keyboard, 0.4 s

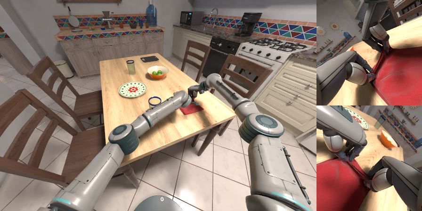R 245 509 616, -1 100 1, -62 -1 78, 0, tips 15 40 123, 21 53 121, 4 49 124, -13 48 120, -28 50 106. L 161 514 578, 4 96 27, -12 28 -95, 0, tips 17 -41 123, 21 -54 121, 4 -49 123, -13 -48 120, -28 -50 106. Camera 538, 0 69 73, 100 0 0

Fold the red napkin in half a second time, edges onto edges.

R> a1 w2 thumb 0 -2 2 middle 0 1 0 little 0 1 1 L> a1 f1 w2 thumb 0 2 0 index 0 -1 1 middle 0 -2 0 little 0 -1 0
